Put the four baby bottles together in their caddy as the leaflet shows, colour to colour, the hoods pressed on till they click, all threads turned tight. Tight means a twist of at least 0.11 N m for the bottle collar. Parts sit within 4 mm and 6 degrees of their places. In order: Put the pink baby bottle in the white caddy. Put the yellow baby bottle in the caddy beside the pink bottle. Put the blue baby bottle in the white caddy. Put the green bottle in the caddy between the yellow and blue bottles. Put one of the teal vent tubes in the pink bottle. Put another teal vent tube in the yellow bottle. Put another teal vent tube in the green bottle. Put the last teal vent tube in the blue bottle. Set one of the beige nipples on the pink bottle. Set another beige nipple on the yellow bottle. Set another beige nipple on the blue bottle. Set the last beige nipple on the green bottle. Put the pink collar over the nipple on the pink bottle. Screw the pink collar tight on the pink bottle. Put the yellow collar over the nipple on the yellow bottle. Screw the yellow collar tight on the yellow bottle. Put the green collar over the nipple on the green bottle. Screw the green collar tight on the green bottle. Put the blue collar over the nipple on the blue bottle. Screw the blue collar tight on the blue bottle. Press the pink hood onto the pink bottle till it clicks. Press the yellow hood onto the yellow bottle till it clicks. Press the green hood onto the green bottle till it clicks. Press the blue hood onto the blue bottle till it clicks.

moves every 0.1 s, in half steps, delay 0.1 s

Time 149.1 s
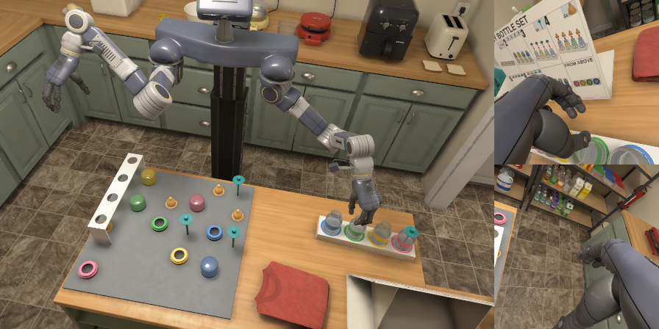C547 R374675475500600500444500417096t515488623i521606624m504606625r487607622l472604602e439669473 L603730415496600496465503594026t515474624i524433626m507433625r490460566l479460559e600727504

L368498506503526499500e480508471
L370498507500526500500e477506468
L370498507500526500500e475502462
L370498505502526501500e473498457
L370500505503526499500e471494452
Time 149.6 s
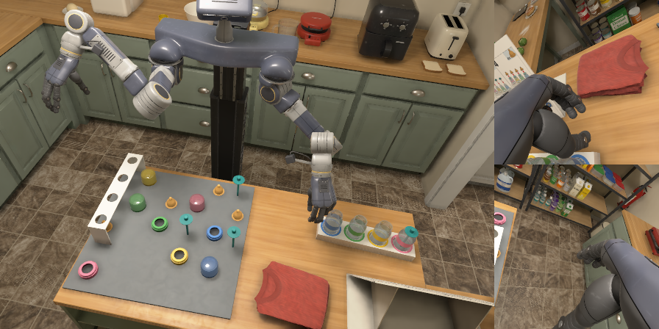C547 R374675475500600500444500417096t515488623i521606624m504606625r487607622l472604602e439669473 L567730415497600497489502599026t515474624i524433626m507433625r490460566l479460559e594729496

L371498507501524498500e466492449
L371498507500524500500e462490448
L372498506500526500500e457486445
L372498506501526498500e450484442
L371498507500524500500e442482443
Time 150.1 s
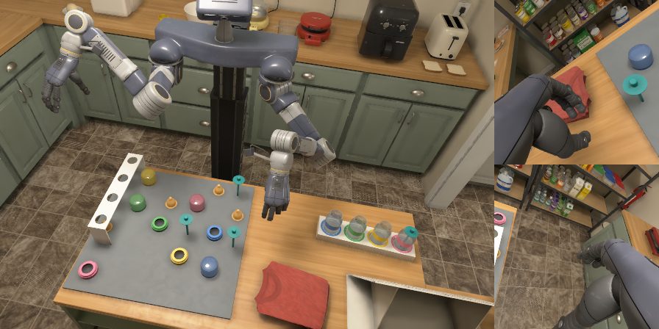C547 R374675475500600500444500417096t515488623i521606624m504606625r487607622l472604602e439669473 L531730416498600499513501599026t515474624i524433626m507433625r490460566l479460559e585726482

L371498507498522499500e439482446
L372498506498522499500e434480448
L372500506500522500500e428478452
L374504506500522500500e422478458
L376508507498520499500e421482466
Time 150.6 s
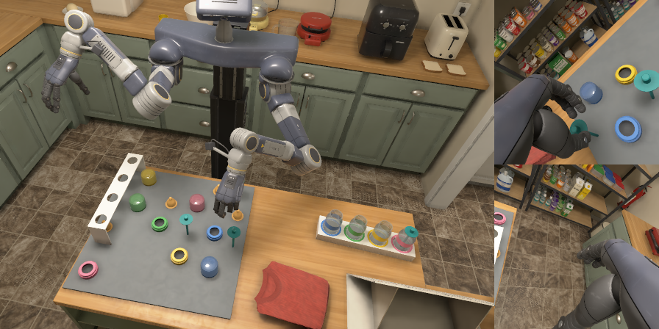C547 R374675475500600500444500417096t515488623i521606624m504606625r487607622l472604602e439669473 L496730417499600500535500594026t515474624i524433626m507433625r490460566l479460559e567721467

L387520506498518499500e427490478
L407528506500514500500e440498488
L446532504499510502500e466508498
L478532501
L497520501499502502500
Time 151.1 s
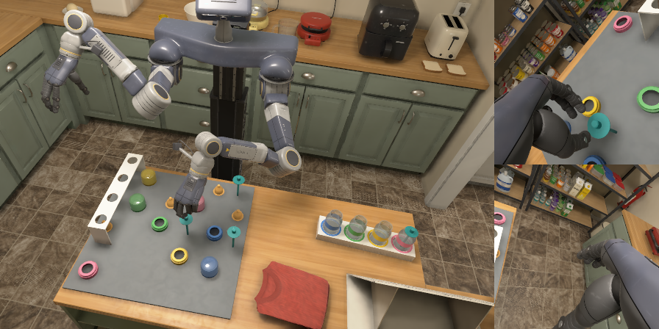C547 R373675475500600500444500417096t515488623i521606624m504606625r487607622l472604602e439669473 L468736418501600500549500587026t515474624i524433626m507433625r490460566l479460559e550718461

L503506503
hold
hold
hold
hold
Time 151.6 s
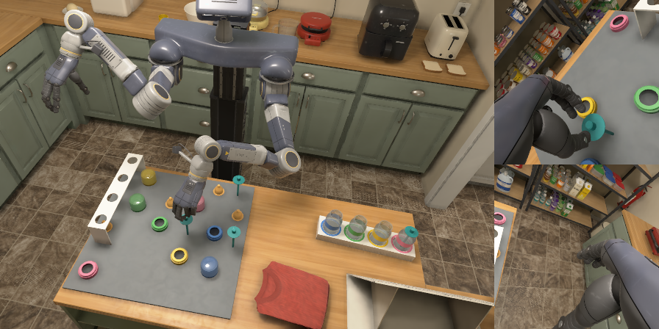C547 R374675475500600500444500417096t515488623i521606624m504606625r487607622l472604602e439669473 L467739418500600500549500587026t515474624i524433626m507433625r490460566l479460559e550720462

L502498501
L503498499
hold
hold
hold
L501518503
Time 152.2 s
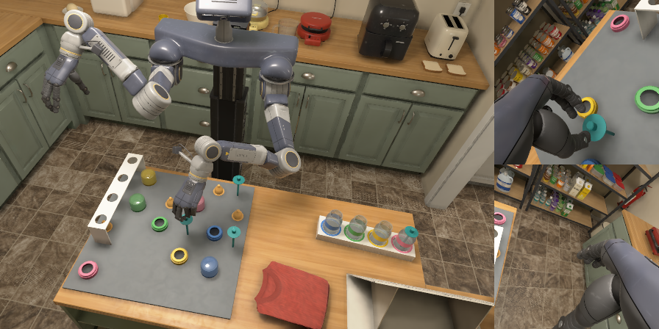C547 R374675475500600500444500417096t515488623i521606624m504606625r487607622l472604602e439669473 L468739418500600500549500587026t515474624i524433626m507433625r490460566l479460559e550720462

L502534505t500496500i499506500m500504500
L503536503t500495500m500505500
L501528503t500495500i500507500m500505500
L502516501t500495500i500507500m500505500
Lt500496500i500507499m500505500
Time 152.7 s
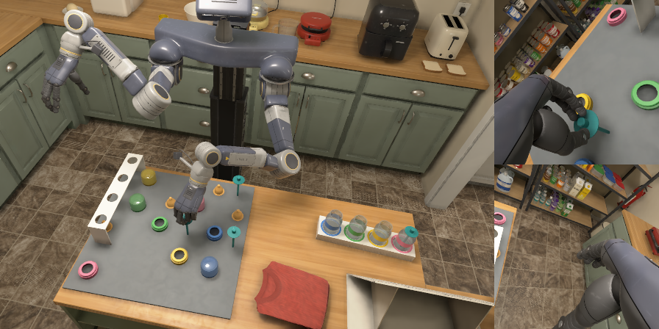C547 R374675475500600500444500417096t515488623i521606624m504606625r487607622l472604602e439669473 L468746418500600500549500587016t515469624i524439626m507438625r490460566l479460559e551724464

Lt500495500i500507499m500505500
Lt500501500i500502500m500505500
Lt500501500m500505500
Lt501494499i499503499m500501499
L501498503t501486496i499505498m499502498r500499498l500500499
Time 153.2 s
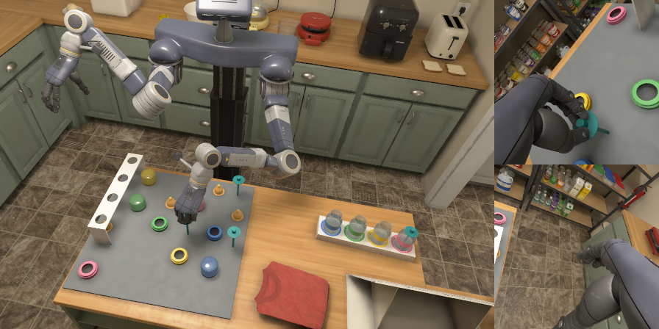C547 R374675475500600500444500417096t515488623i521606624m504606625r487607622l472604602e439669473 L468747418500600500549500587009t514468625i524445626m507445626r490460566l479460559e551724464

L505480504t502482494i498507497m499504497r500500497l500500497
L512458503500498500500t502486495r500500497
L535444501500496500500t502488496i498509497r500500497l501499498e518474490
L561440501500494500500r500500497l501499498e537476495
L590448501500492500500r500500497l501499498e557488506
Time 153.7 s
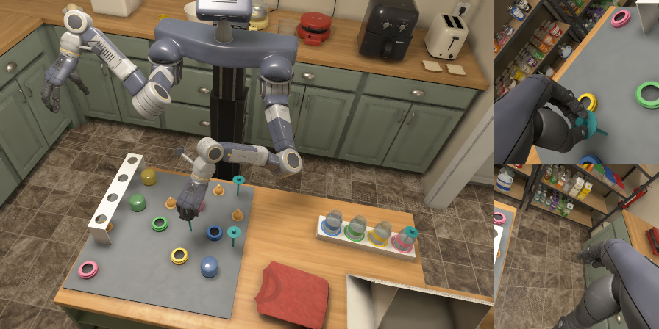C547 R374675475500600500444500417096t515488623i521606624m504606625r487607622l472604602e439669473 L471739418500600500548500588005t514465624i524445626m506445625r490460562l479460556e552721463

L611460502500492500500t502487496m500505498r500500497l500500498e571500519
L623470501500490500500t502485495i497510496m500506497r500499497l500500498e576506530
L625478500500490500500t502483495l500500498e573510538
L624482502501490498500t502483494i497511496m500507497r500499498l500499498e571512541
L624484502501488498500t502485495i498510496m500506497l500499498e565510545
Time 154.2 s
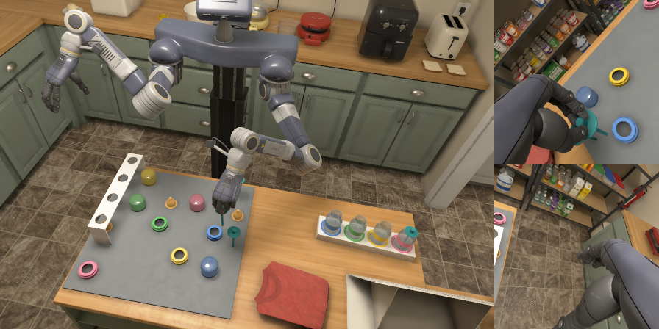C547 R374675475500600500444500417096t515488623i521606624m504606625r487607622l472604602e439669473 L501729418499600499540501592005t514465624i524445626m506445625r490459558l478459553e571721469

L624484502500488500500t502484495r500499499e562508548
L624484502502490501500t502485495m499506497e556508550
L624484502501488498500t502488496i498508497m499505498r500499499e549504547
L623484501501488498500r499499499e545500547
L623484501500488500500e541498545
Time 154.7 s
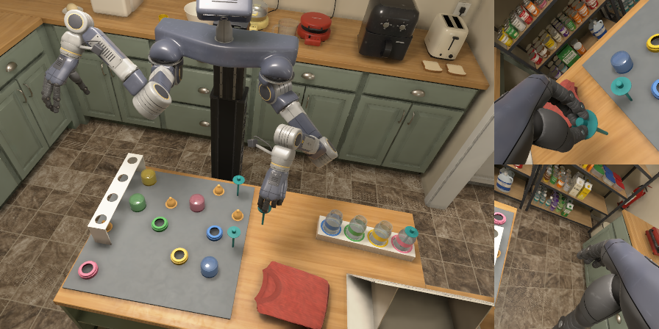C547 R374675475500600500444500417096t515488623i521606624m504606625r487607622l472604602e439669473 L536725418500600499530501595005t514465624i525446626m506445625r490458556l478458551e588724483

L624484502500488500500e537496543
L624482502501488498500e534492537
L623482501501488498500e529486533
L623484501500488500500t502487496r500499500e528484530
L623484501500488500500t503485495i497509496m500505497e527482528
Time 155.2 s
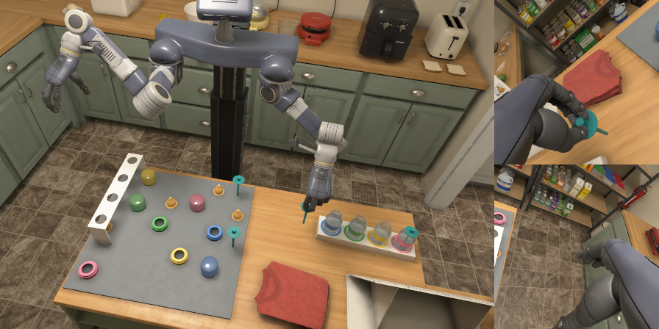C547 R374675475500600500444500417096t515488623i521606624m504606625r487607622l472604602e439669473 L570721418500600500519500598005t514465624i525446626m506445625r489457556l478458551e598723495

L622484503500488500500t503483494i497510496m500506497e523478522
L622484503499490497500t503482494i497511496e520474518
L623484501499490497500e520468514
L623482501500490500500e520462509
L622484503500490500500
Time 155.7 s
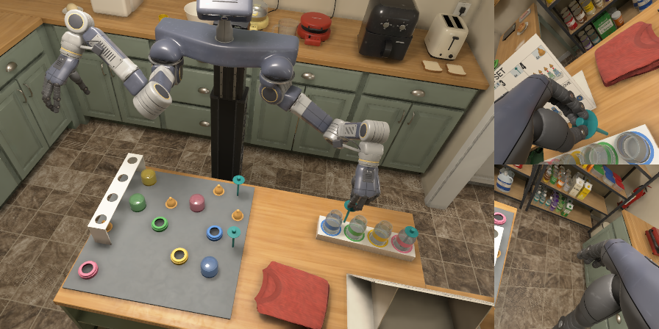C547 R374675475500600500444500417096t515488623i521606624m504606625r487607622l472604602e439669473 L605717418500600500509500600005t514464624i524445626m506445625r490457556l478458551e605716501

L620488502499490497500
L605492502499492497500
L585496501499492497500
L552506502
L523514502
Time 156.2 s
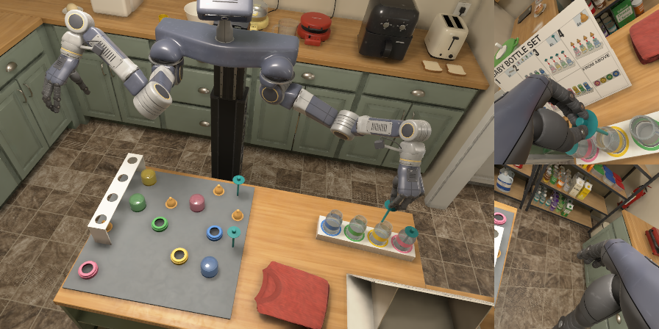C547 R374675475500600500444500417096t515488623i521606624m504606625r487607622l472604602e439669473 L636714418499600500500500600005t514464624i524445626m506445625r490457556l478458551e608705501

L505510502t502486496i497510496
L499502502t502488496i498509496m500504498
hold
hold
hold
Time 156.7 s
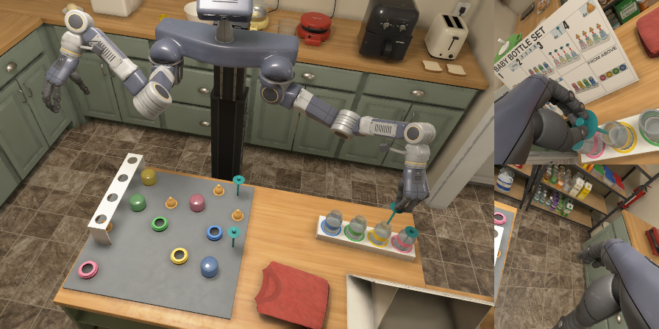C547 R374675475500600500444500417096t515488623i521606624m504606625r487607622l472604602e439669473 L639717418500600500500500600005t514465624i525446626m507445625r490457556l478458551e608705501

hold
L495496502
hold
hold
hold
L499514502
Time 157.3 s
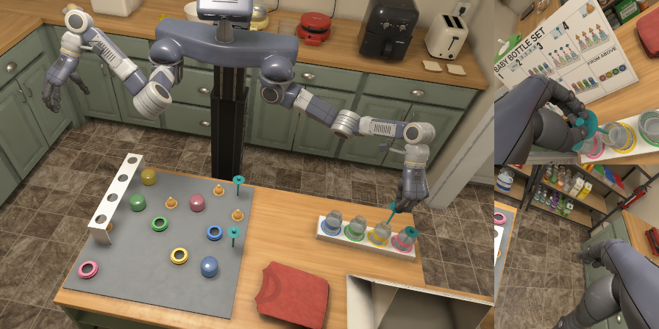C547 R374675475500600500444500417096t515488623i521606624m504606625r487607622l472604602e439669473 L639717418500600500500500600005t514465624i525446625m507445625r490457556l478458551e608705501

L499532502499500502500
L499546502
L499556502e496530509
L499560502502500501500e493530510
L499560502e492528507
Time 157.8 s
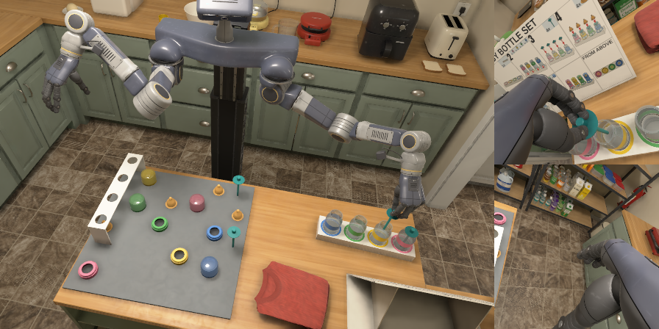C547 R374675475500600500444500417096t515488623i521606624m504606625r487607622l472604602e439669473 L639727418499600500500500600005t514465624i525446625m507445625r490457556l478458551e607711502

L497556501
L498550504
L498538504
L498524504
L498510504
